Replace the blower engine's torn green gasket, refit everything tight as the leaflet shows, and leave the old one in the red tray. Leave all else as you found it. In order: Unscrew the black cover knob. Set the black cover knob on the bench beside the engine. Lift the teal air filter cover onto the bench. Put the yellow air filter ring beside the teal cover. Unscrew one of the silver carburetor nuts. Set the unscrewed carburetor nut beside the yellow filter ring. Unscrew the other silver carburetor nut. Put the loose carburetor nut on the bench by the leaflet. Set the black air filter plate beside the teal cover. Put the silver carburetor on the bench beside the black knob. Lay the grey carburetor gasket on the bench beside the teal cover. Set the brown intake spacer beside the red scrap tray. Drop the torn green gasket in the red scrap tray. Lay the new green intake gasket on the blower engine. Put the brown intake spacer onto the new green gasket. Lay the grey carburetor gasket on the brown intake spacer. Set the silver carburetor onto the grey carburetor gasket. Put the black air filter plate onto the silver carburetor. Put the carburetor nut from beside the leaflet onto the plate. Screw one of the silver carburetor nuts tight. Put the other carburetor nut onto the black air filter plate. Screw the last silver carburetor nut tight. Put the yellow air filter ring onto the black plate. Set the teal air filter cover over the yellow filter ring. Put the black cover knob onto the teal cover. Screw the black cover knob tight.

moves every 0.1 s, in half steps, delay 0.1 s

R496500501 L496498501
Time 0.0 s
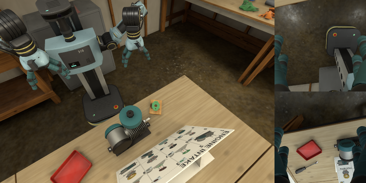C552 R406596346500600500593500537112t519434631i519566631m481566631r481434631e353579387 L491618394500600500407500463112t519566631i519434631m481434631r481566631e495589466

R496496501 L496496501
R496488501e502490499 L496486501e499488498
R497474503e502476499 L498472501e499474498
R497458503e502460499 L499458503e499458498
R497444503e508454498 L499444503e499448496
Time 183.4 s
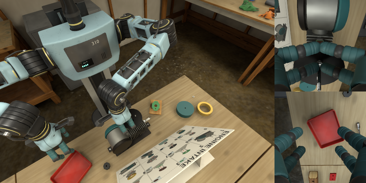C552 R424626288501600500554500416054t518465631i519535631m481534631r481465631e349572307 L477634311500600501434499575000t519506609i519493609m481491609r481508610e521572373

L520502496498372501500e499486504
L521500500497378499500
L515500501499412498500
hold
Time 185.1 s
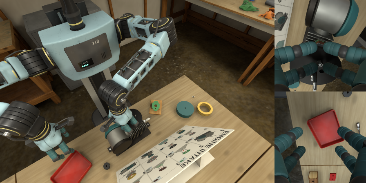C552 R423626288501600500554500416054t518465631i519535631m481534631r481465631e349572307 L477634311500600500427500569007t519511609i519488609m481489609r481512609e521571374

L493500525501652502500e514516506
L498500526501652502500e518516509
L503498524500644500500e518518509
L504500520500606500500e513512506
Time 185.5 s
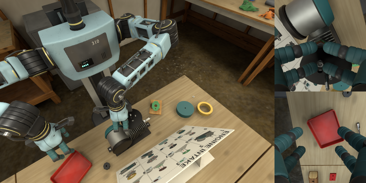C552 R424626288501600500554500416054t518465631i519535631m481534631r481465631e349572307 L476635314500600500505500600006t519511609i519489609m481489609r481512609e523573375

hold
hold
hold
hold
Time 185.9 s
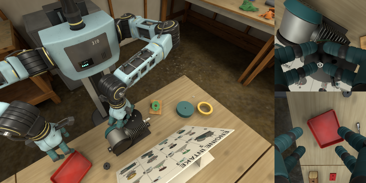C552 R424626288501600500554500416054t518465631i519535631m481534631r481465631e349572307 L476635316500600500549500587006t519511609i519489609m481489609r481512609e525575376

hold
Lt500495500i500505500m500505500r500495500
L501498502500492500500
L499498496500452500500t500495500i500505500m500505500
L496500489500406500500t500500499i500500499m500501500r500499500
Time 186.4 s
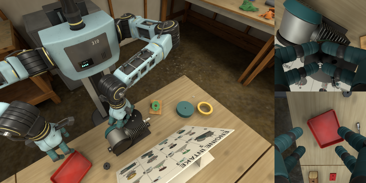C552 R424626288501600500554500416054t518465631i519535631m481534631r481465631e349572307 L476635316500600500548500588000t519508609i519492609m481491609r481509609e525575376

L499500484500368500500t500499498i500503497m500504497r500496497e482488489
L502502480500352500500t500500499i500502498m500503498r500498498e479486488
L506500479499348498500t500497498i500505497m500506496r500495496e481482492
L511500482499346498500t500499499i500502498m500504497r500497497e486486494
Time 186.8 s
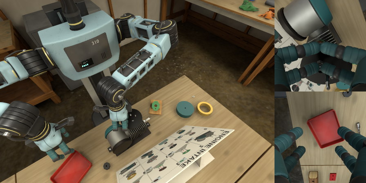C552 R423626288501600500554500416054t518465631i519535631m481534631r481465631e349572307 L476634314500600501490499599000t519507608i519493608m481491609r481508609e523573374

L516500484499346498500t500500501i500500499m500502499r500498499e491488499
L519500488497346499500t500500501e494488500
L523500493497346499500e497486503
L522500497497356499500t500500499i500501500e500484506
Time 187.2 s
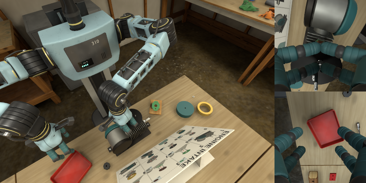C552 R424626288500600500554500416054t518465631i519535631m481534631r481465631e349572307 L478634310500600501418500557000t519507609i519493608m481491609r481508609e520571373

L517500501498396501500t500495496i500508495m500509494r500492494
L509500503498442501500t500495496i500508494m500510493r500491493
Lt500496497i500507495m500509494r500492494
Lt500499500i500501500m500504498r500496498
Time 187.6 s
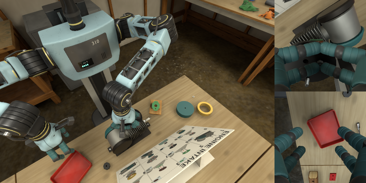C552 R424626288501600500554500416054t518465631i519535631m481534631r481465631e349572307 L481634310499600500400499495000t519506607i519495607m481492609r481508609e521569374

Lt500501501i500499501m500503499r500498499
hold
Lt500501500i500499500m500502499
L501500502500502500500t500503500i500497500m500500499r500500499
L495500504500528500500t500504500i500496500m500498500r500502500
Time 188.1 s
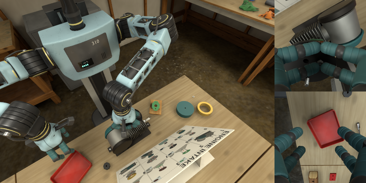C552 R424626288501600500554500416054t518465631i519535631m481534631r481465631e349572307 L481634310500600500400500492000t519507609i519493608m481492609r481508609e521568375

L489500504500574500500t500504500i500496500m500497500r500503500
L482500508500616500500t500503501i500497501m500497501e498516492
L480498510498640501500t500501501e500514494
L480498515498650501500e504512499
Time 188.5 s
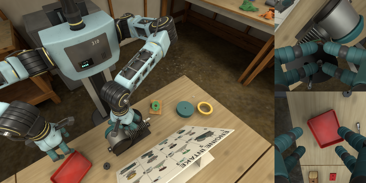C552 R424626288501600500554500416054t518465631i519535631m481534631r481465631e349572307 L479635310500600501406500533007t519512609i519489609m481489609r481511609e521570374

L483498518498652501500e506514500
L488500523500652500500e509516501
L491500524501652502500e512516505
L496500527501652502500e514516506
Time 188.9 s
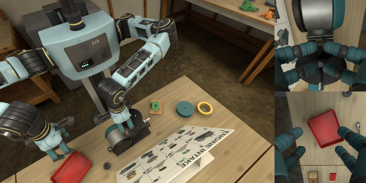C552 R423626288501600500554500416054t518465631i519535631m481534631r481465631e349572307 L476634313500600500463500593007t519512609i519488609m481489609r481511609e522572374

L502498527501652502500e518516509
L505498523500626500500
L505498515500582500500
hold
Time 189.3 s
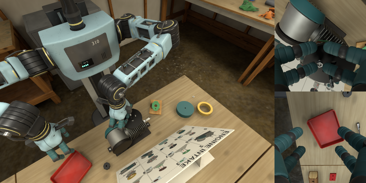C552 R424626288501600500554500416054t518465631i519535631m481534631r481465631e349572307 L476634316500600500540500591007t519512609i519488609m481489609r481511609e525574375

L499500504
hold
hold
hold
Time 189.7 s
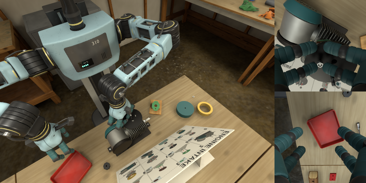C552 R424626288501600500554500416054t518465631i519535631m481534631r481465631e349572307 L476634317500600500549500587007t519512609i519488609m481489609r481511609e525575376

hold
hold
L501500504
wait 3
L501498504t500495500i500505500m500505500r500495501
L501498502500490500500
L499498496500450500500t500495500i500505500m500503500r500495500
L496500489500404500500t500499499i500501499m500501499r500499499e484488490
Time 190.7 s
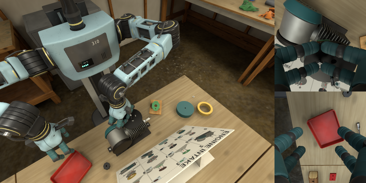C552 R423626288501600500554500416054t518465631i519535631m481534631r481465631e349572307 L476634317500600500547500588000t519508610i519492609m481491610r481508610e525575376

L498502482500370500500t500498497i500504496m500505496r500496496
L502502479499354498500t500498497r500496496
L508500479499348498500t500496498i500505497m500507496r500494496
L513500481500346500500t500499500i500501500m500504499r500497499e488488495
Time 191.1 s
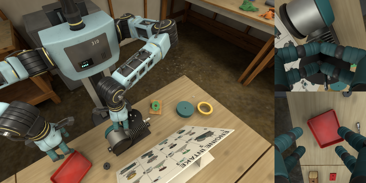C552 R423626288501600500554500416054t518465631i519535631m481534631r481465631e349572307 L476634313500600501479500598000t519506608i519494607m481491609r481508609e523573374

L519500486498346501500i500501500e491484499
L522500489497346499500e494482502
L523500495497348499500m500504498e497484503
L524500497499356498500e500486506
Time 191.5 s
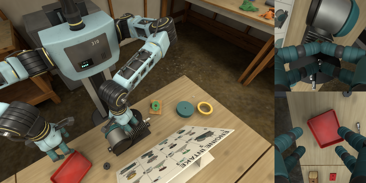C552 R423626288501600500554500416054t518465631i519535631m481534631r481465631e349572307 L478634310500600501412500547000t519506608i519493608m481491609r481508609e521571374

L517500501500396500500e499490504
L511500503500442500500
hold
L503500503497494499500
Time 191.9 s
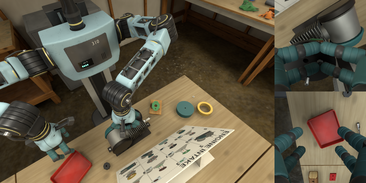C552 R424626288501600500554500416054t518465631i519535631m481534631r481465631e349572307 L481634310500600501400500493000t519506608i519493608m481491609r481508609e521569374

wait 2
L501500504500500500500
Lm500503498r500497498
Lt500502500i500498500m500500499r500500499
L497502503500528500500t500505501i500496501m500498500r500502500
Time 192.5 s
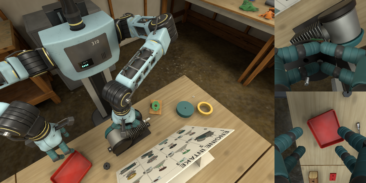C552 R423626288501600500554500416054t518465631i519535631m481534631r481465631e349572307 L481634310500600500400500492000t519506608i519493608m481492609r481508609e521568374

L489500506498572501500i500496501m500497500r500503500
L483500507498616501500r500504500
L480500510499640503500i500498500e503516495
L480500515501650502500r500501500e500514494
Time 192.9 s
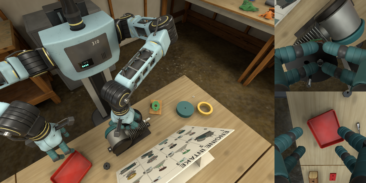C552 R424626288501600500554500416054t518465631i519535631m481534631r481465631e349572307 L480634310500600500403500523005t519511609i519490609m481489609r481511609e521570374

L483498518500652500500e504510499
L486498523500652500500e509516501
L491498524500652500500e514518506
L496500527501652502500e514516506
